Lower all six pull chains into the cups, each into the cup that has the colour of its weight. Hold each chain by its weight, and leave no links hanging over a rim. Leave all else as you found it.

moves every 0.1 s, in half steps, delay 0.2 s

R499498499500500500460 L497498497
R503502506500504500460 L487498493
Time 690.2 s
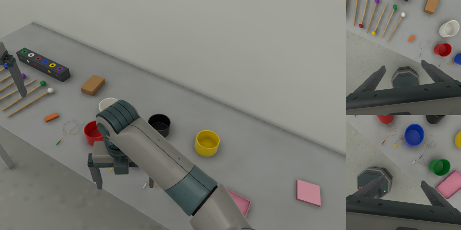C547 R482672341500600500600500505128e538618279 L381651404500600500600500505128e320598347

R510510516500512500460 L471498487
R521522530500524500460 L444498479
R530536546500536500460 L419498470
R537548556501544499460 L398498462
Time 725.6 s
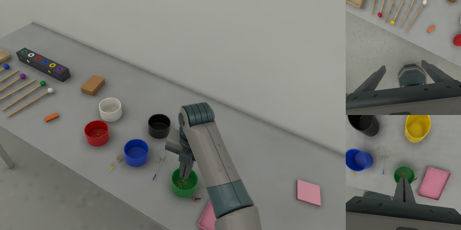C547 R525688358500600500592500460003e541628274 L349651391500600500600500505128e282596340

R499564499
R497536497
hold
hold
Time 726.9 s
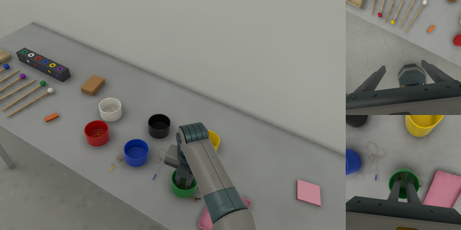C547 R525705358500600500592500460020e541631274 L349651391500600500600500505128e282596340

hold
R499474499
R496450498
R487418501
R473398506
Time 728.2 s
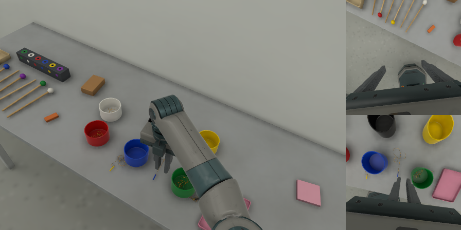C547 R506688365501600500591500459020e537623286 L348651392500600500600500505128e282596340

hold
hold
hold
hold
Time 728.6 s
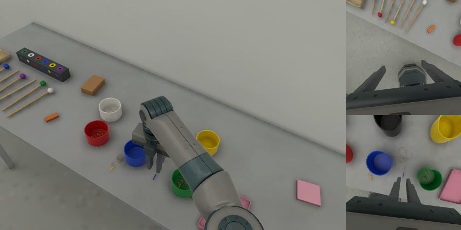C547 R502691367500600500591500459020e536622288 L349651391500600500600500505128e282596340

R499524499
R499550499500498500500
R499574499
R499580499
R497568497
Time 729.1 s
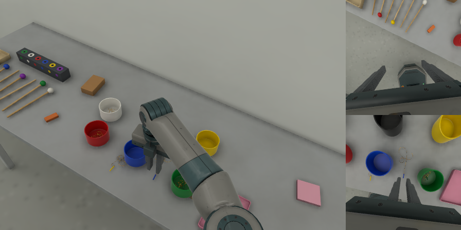C547 R501694367500600500591500459020e536623289 L348651391500600500600500505128e282596340

R497548497
R497526497
hold
R499504499
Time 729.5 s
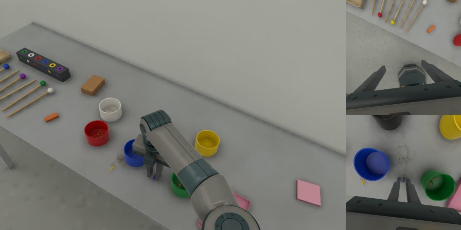C547 R501706367500600500592500460020e536626290 L349651391500600500600500505128e282596340

hold
hold
hold
hold
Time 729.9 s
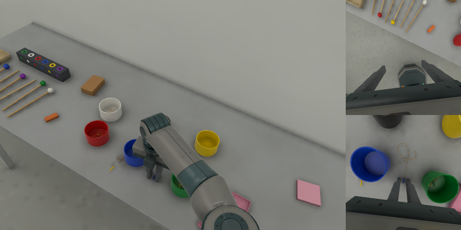C547 R501707367500600500592500460020e536626290 L349651391500600500600500505128e282596340

hold
hold
hold
R500498500
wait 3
R499498499500500500480
hold
hold
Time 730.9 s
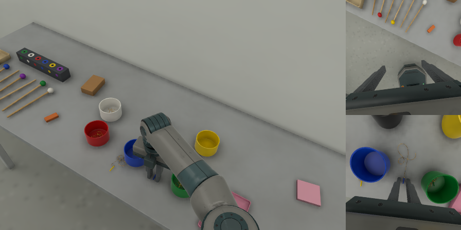C547 R501707367500600500592500460020e536626290 L349651391500600500600500505128e282596340

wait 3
R500476500e496486507
R504450504
R508412512
R514382517
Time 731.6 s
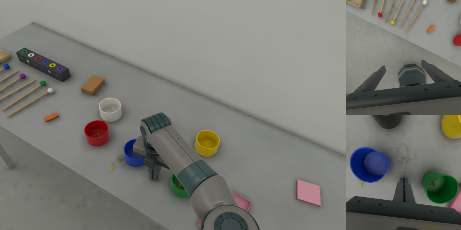C547 R502707367500600500592500460003e536626290 L349651391500600500600500505128e282596340

R521364525
R523356530e484452524
R527354535e478444532
R530354537e474440536
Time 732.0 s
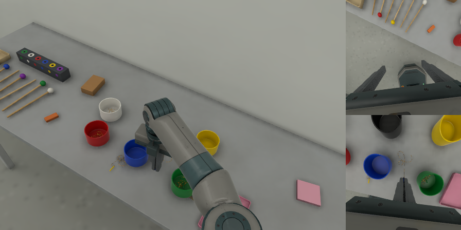C547 R504692370500600500592501460003e536622290 L349651391500600500600500505128e282596340

R530352537e471440539
R529352536e467438540
R526352530e464436540
R522350526e459432541
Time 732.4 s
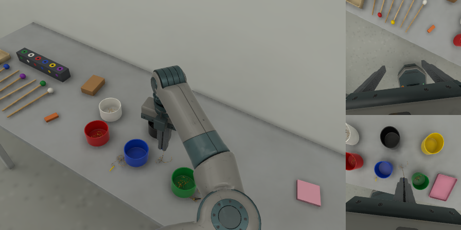C547 R508670376499600500592501460003e532613294 L349651391500600500600500505128e282596340

R515350519e457430539
R507348513e454428539
R484352507e451428536
R462360503e444418531
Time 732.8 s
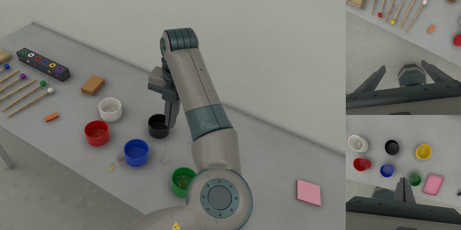C547 R512650380499600500592501460003e527603299 L349651391500600500600500505128e282596340

R438374501e441416528
R422392502e441422526
R416416502e447438526
R416438502
